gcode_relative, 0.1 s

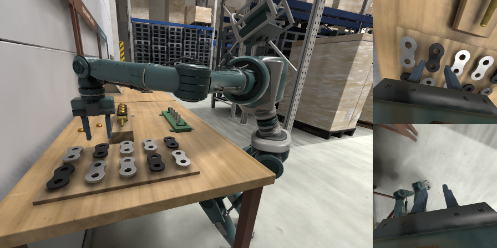R 298 -450 166, 1 0 -100, -20 -98 0, 38. L 411 592 80, 0 -1 -100, -68 -74 1, 48. Base. Camera -65 911 307, 43 -84 -33, -88 -46 4

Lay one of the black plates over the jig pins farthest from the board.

T2 G91 G1 X0.2 Y0.1 Z-4.0
